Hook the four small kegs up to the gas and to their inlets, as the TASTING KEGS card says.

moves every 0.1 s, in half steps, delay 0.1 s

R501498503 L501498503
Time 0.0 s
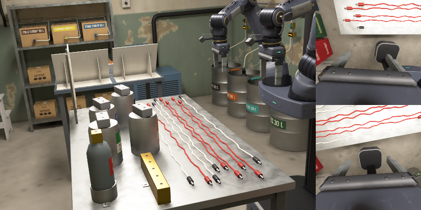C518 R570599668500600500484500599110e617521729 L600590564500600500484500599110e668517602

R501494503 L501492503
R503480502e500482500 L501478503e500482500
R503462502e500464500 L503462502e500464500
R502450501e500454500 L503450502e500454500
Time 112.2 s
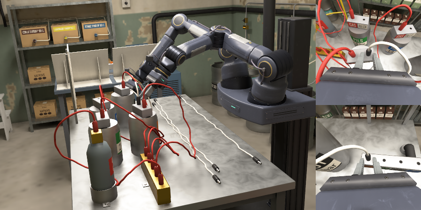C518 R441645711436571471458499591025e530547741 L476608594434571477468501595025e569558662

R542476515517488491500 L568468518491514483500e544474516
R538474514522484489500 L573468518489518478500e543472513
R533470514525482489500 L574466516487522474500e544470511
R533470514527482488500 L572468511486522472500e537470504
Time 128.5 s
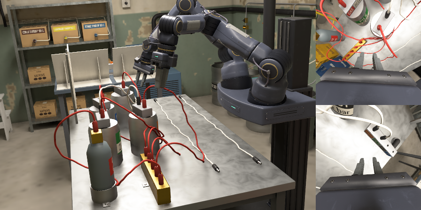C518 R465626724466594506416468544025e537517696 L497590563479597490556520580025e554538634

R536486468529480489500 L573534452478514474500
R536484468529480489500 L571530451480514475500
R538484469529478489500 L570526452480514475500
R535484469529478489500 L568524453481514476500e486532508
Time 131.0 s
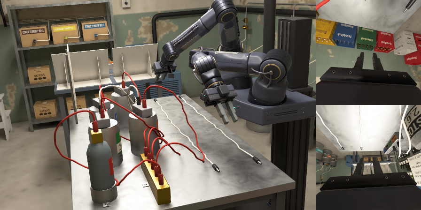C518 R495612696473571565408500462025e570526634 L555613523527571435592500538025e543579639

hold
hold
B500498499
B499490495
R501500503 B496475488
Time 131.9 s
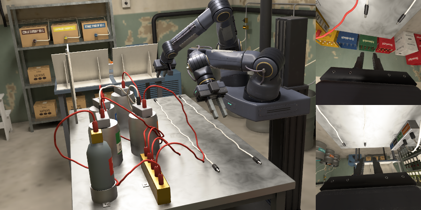C518 R497613717477571567406500467025e568526651 L547613541523571433594500533025e542579659

L502500497 B491446474
B493457479
B495470485
B497484492
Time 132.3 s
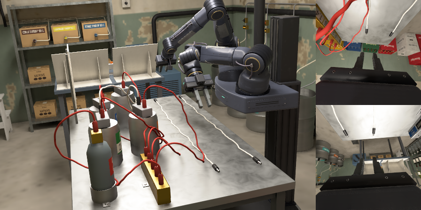C518 R501613749482571568403500474025e567526677 L538612570518571432596500526025e541579686

hold
hold
hold
hold
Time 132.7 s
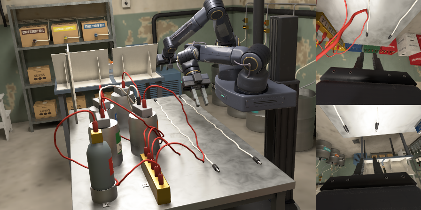C518 R502613754482571568403500475025e568526681 L537613574517571432597500525025e541579691

hold
hold
hold
R497508498 L502508492
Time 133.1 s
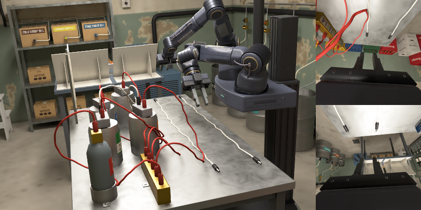C518 R502613754482571568403500475025e567526682 L537613574517571432597500525025e541579691

R491522495 L504520481
R480542491 L506538464e475522470
R471560486 L505554450
R465574485 L506568439
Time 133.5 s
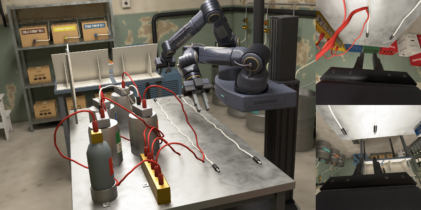C518 R498619753483571568403500475025e564529680 L537619569518571432597500525025e538581688

R463580484 L507576435e465534439
R466580490 L510578437e469540437
R474576497 L511578444e472506440
R484572505 L507574458e477486448
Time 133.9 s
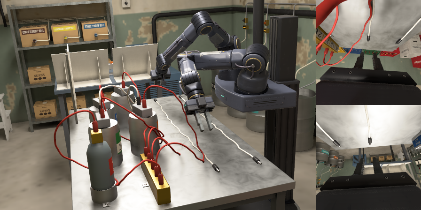C518 R491636750483571569403500475025e552542677 L538635555518571432597500525025e531588675

R491570511 L506574469e483504456
R496562516 L507564479e489514466
R497552517 L506556485e490502469
R498536512 L503540490e492498477
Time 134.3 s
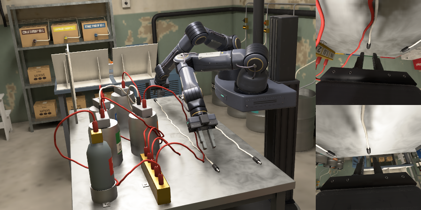C518 R488650752483571568403500475025e545554677 L540650549518571432597500525025e527588665

R501524507 L503526495500500500500e496506486
L503510499
hold
R502498501 L502498501
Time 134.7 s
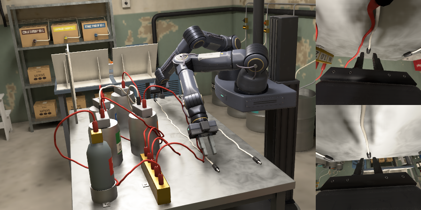C518 R488654754483571568403500475025e542558677 L540655548518571432597500525025e526588662

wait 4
L503496502
hold
hold
hold
R497506510 L506504490500502500500
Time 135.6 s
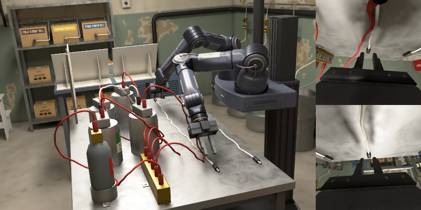C518 R488654754482571568403500475025e542558677 L540654548518571432597500525025e526588662

R494514519 L510510478500504500500
R493520526 L512516470
R492520527 L509520471
R493520528 L509522471
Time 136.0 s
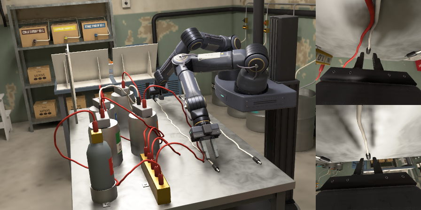C518 R487658757483571568403500475025e539561679 L541657543517571432597500523025e525588657

R496520528 L508520473
R497518521 L507518479
R498512515 L505514487
R500508509 L504508493
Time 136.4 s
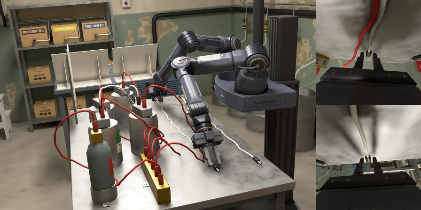C518 R485662762483571568403500475025e535564682 L542662538517571432597500524025e523590650

R500504504 L504502497
R501502503 L503500499
hold
hold
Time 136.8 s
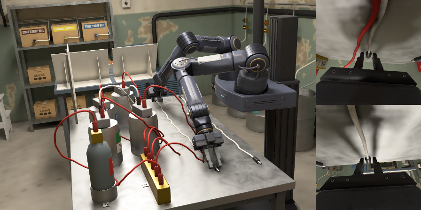C518 R485663763482571568403500475025e534566683 L543663537517571431597500523025e523591649

R502498501502500501475 L502498501500502500475
hold
R502500501500500500500
hold
hold
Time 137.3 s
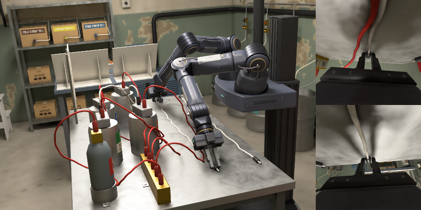C518 R485663763482570569403500475016e534566682 L543663537516571431597500523016e523591649

hold
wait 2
R502488497 L501486507
R505476491497500501500 L499472513499498502500e501486519
R506458485494504503500 L498448520502496505500e501466523
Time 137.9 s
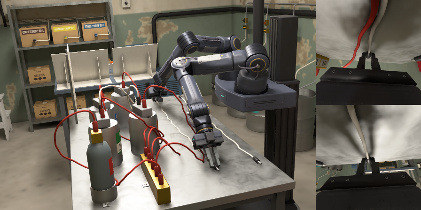C518 R485661762482571569403500475015e534565682 L542661538516571431597500523015e523590649

R506446481488508505500 L497428526507492508500e501446523
R507438479483512506500e508454514 L494412531513488514500e504426521
R507438479477514508500e517410535 L489404535514484519500
R508440477474514510500e514396556 L482402540515482522500
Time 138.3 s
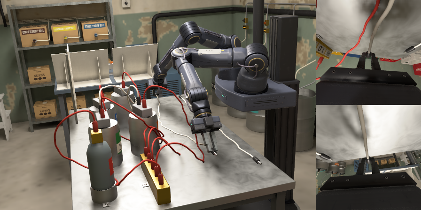C518 R486650758484576563402494482015e538554683 L541646543514576437595506529015e524580654

R506440481471516511500e517400564 L475406548516482520500
R502442480472518509500 L466414552516484520500
R495442481472518509500 L458418554515482522500
R488444484472518509500 L454422557515482522500
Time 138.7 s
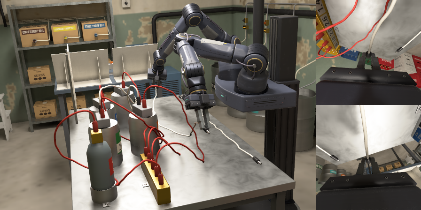C518 R487638754484586548401484496015e542533695 L535627553509584447589517542015e527564660

R484444488472518509500 L453422559516484520500
R479442488471516511500 L451420559516484520500
R477442487471516511500 L451420559516482520500
R476444486474516510500 L451430562515482522500
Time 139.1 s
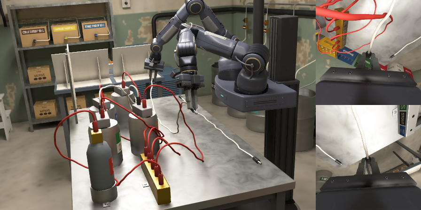C518 R483626751482593531403477512015e547520708 L525610565502591458580524555015e533553667

R473442487474518510500 L447438569517484523500e526472528
R475442488472518509500 L445450574517484523500
R473442487471518511500e514478545 L441460581517484523500
R468448487471516511500e508486539 L438470587516484520500
